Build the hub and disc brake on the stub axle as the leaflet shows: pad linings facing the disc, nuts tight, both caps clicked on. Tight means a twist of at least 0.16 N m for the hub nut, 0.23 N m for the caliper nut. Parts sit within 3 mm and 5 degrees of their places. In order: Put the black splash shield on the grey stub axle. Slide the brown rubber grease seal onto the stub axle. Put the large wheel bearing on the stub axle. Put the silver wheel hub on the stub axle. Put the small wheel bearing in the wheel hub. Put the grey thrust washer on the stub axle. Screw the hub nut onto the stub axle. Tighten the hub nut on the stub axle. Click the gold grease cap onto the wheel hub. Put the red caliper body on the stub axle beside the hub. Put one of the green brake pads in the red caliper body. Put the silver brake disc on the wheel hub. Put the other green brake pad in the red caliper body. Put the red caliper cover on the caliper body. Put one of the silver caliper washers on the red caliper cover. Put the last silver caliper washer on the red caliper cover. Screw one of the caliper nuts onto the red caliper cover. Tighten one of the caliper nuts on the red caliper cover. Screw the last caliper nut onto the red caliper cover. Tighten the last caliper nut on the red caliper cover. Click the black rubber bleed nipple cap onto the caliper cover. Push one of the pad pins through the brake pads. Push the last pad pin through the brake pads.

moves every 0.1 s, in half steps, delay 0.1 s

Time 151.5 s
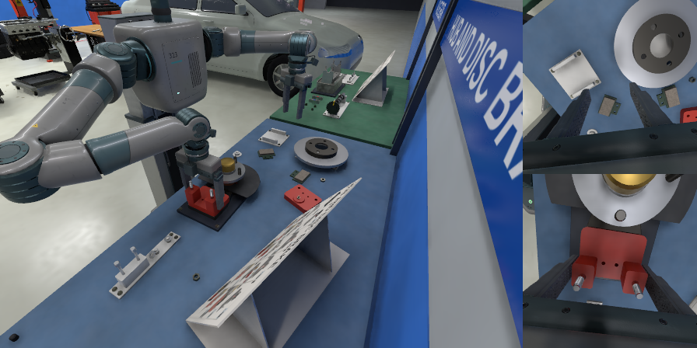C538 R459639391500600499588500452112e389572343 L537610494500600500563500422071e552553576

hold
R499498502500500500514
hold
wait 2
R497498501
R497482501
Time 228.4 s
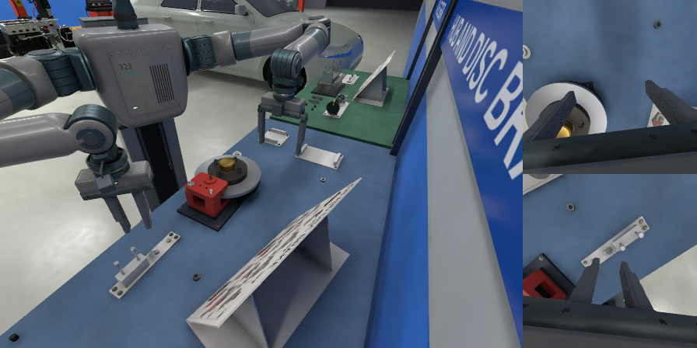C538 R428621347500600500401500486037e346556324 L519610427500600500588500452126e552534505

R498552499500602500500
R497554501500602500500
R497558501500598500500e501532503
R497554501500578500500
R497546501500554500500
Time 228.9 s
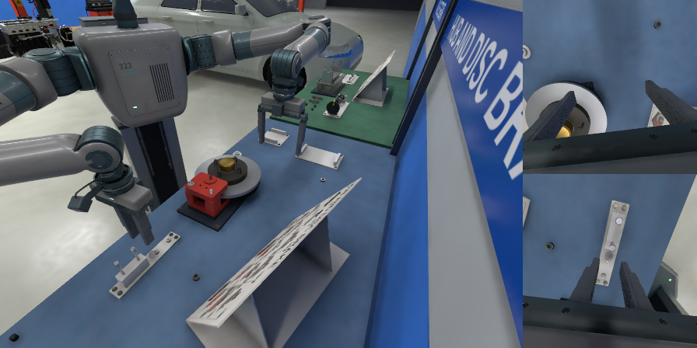C538 R428632346500600500415500552037e346562325 L519610427500600500588500452126e552534505

R499530502500530500500
hold
hold
hold
hold
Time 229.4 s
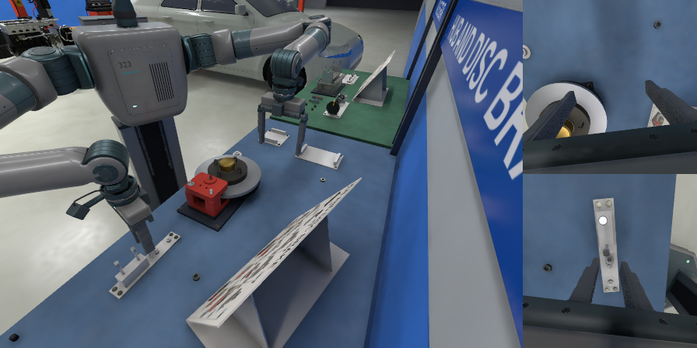C538 R428637346500600500426500567037e346564325 L519610427500600500588500452126e552533505

R497516501498504499500
R498536499498506499500
R497554501500510500500
R497558501500508500500
R497550501500506500500
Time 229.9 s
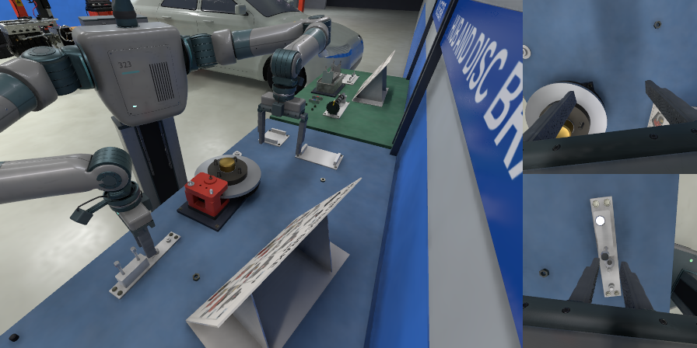C538 R428644346500600500428500570037e346568326 L519610427500600500588500452126e552533505

R497538501
R498522499
hold
R498504499500500500463
hold
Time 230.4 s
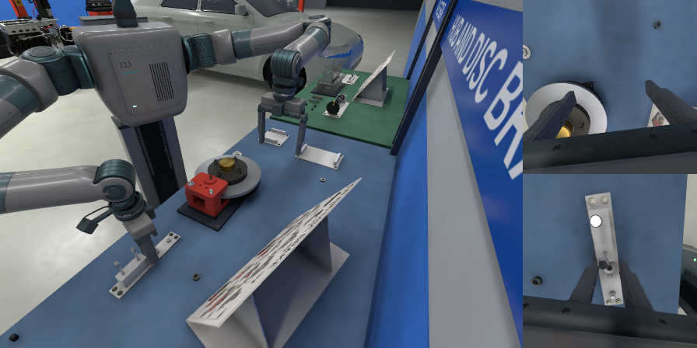C538 R428649346500600500429500570029e346571326 L519610427500600500588500452126e552533505

hold
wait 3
R501478504499492496500
R506456508498482493500
R517436518497462489500
R530430530497442484500e506462494
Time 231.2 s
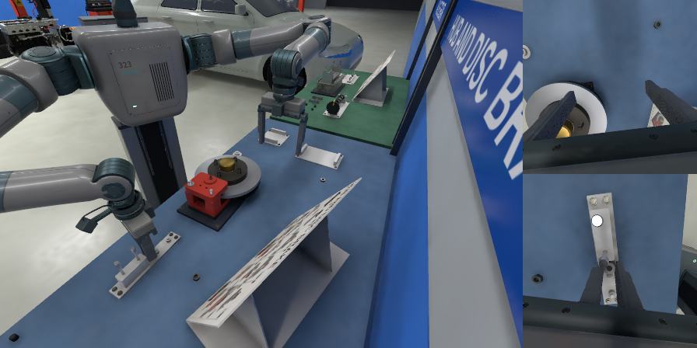C538 R428646347502600499426502567019e345569326 L519610427500600500588500452126e552533505

R540436540495428482500
R544442545491422481500
R546450546490420480500
R544456545486420479500
R544462545485422481500
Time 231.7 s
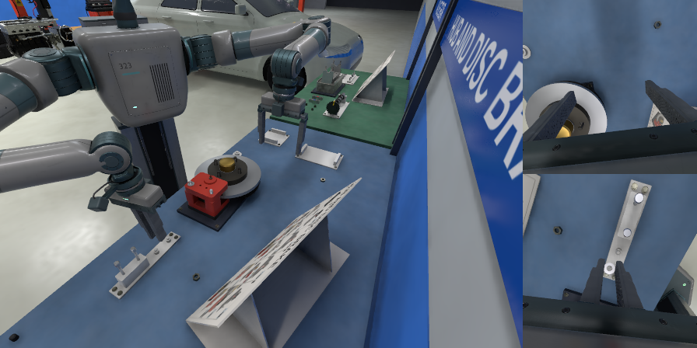C538 R436634354514599498404514524019e348563325 L519610427500600500588500452126e552534505

R544466545483422480500
R544466545481422479500e521488500
R543468545477422480500e518484497
R543468545475424480500
R543470545472424481500
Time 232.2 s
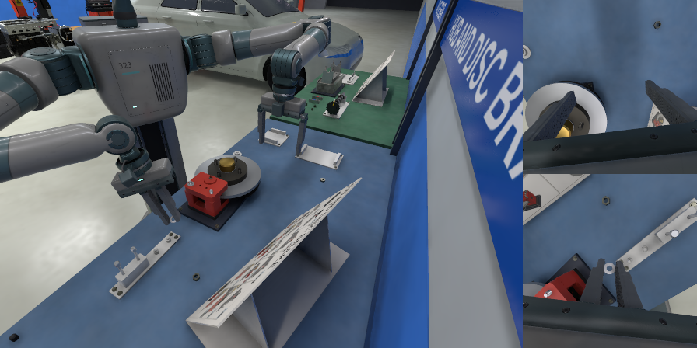C538 R445628362528596497408526470019e352561325 L519610427500600500588500452126e552534505

R544470545471424480500
R544470545469426480500
R546470548468426482500e532486499
R547468550466428481500e539482502
R550468553462428482500e549476503
